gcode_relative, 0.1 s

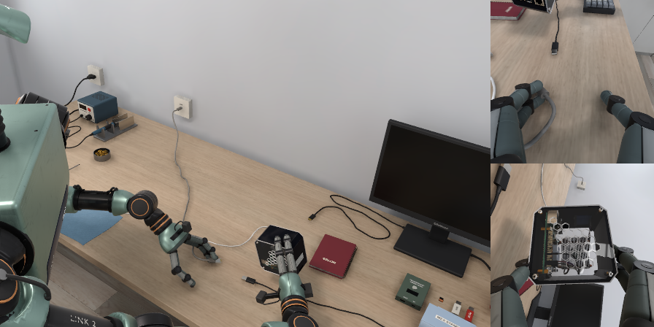R 612 114 123, 17 99 -4, -26 8 96, 98, tips 0 -58 146, 12 57 147, -12 57 147. L 406 206 23, 61 -46 -64, -62 -79 -2, 85, tips 0 52 145, 12 -51 147, -12 -50 147. Camera 318 -655 915, 19 82 -54, 98 -19 5

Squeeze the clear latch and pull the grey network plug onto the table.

T1 G91 G1 X0.0 Y0.0 Z0.0 A0.0 B0.0 C0.0 S83.5
T2 G91 G1 X0.0 Y0.0 Z-1.0 A0.0 B0.0 C0.0 S85.2
